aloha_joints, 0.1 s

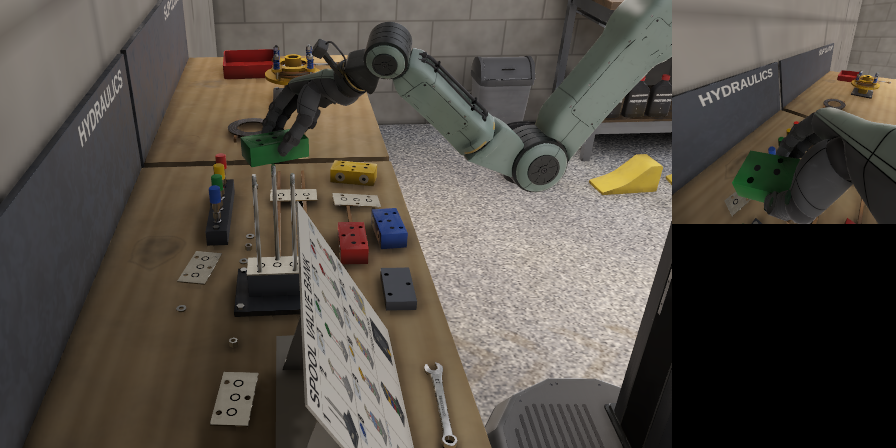R joints -9 28 105 -28 -90 78, 762 18 276, 55 23 -81, 38 -93 -1, 49, tips 18 19 149, 30 87 150, 8 89 150, -13 52 68. Torso joints 672. Base. Camera 654 1113 733, 0 -87 -50, -100 -1 1
[-0.149, 0.488, 1.836, -0.490, -1.575, 1.357, 0.43, 0.018, 0.019, 0.149, 0.030, 0.087, 0.150, 0.008, 0.089, 0.150, -0.013, 0.052, 0.068, 0.672, 0.000, 0.000, 0.000]

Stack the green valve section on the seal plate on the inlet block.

[-0.288, 0.581, 1.776, -0.690, -1.716, 1.525, 0.30, 0.025, 0.062, 0.137, 0.029, 0.067, 0.145, 0.007, 0.067, 0.143, -0.013, 0.052, 0.068, 0.673, 0.000, 0.000, 0.000]
